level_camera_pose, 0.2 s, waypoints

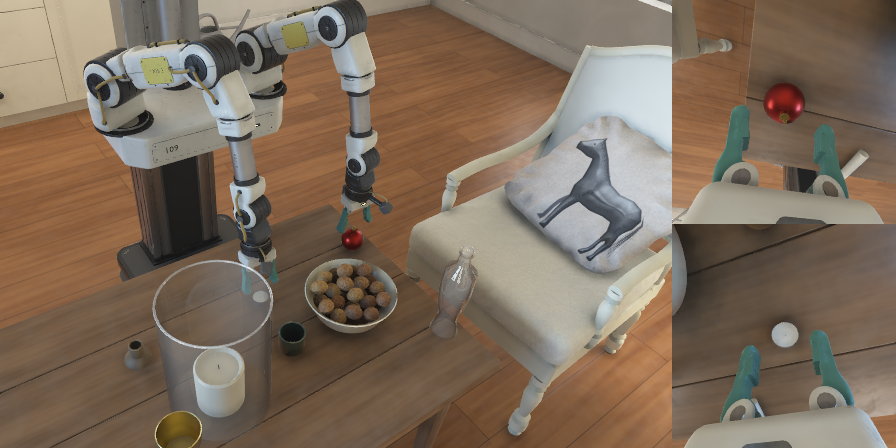R -93 975 939, 10 98 -14, -81 0 -59, 56. L 128 953 1149, 0 100 0, -81 0 -59, 72. Camera 1039, 5 64 77, 100 -8 0
R477744485510598486419500441056 L532738537500600500419500441072

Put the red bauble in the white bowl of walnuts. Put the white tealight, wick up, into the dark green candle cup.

R477751485510599486419500441056 L532745537500600500419500441072
